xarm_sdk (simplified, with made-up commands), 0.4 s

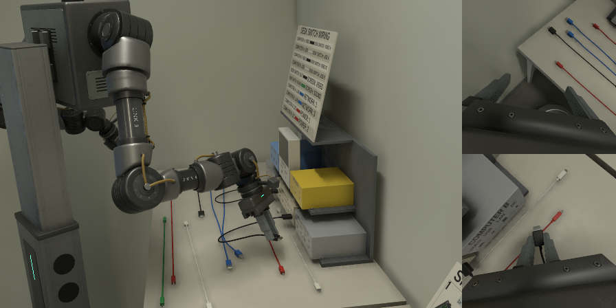R 323 -486 876, 17 -40 -90, -91 -41 1, 19. L 333 320 929, 62 0 -79, 0 -100 0, 110. Base. Camera -509 -1403 1486, 58 76 -29, 78 -62 -5
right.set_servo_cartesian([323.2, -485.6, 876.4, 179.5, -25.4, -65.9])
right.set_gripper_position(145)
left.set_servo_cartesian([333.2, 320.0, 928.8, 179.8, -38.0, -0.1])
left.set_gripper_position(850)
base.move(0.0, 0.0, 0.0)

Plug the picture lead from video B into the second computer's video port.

right.set_servo_cartesian([362.8, -435.2, 875.3, 179.9, -25.1, -46.7])
right.set_gripper_position(0)
base.move(0.1, 0.0, 0.0)
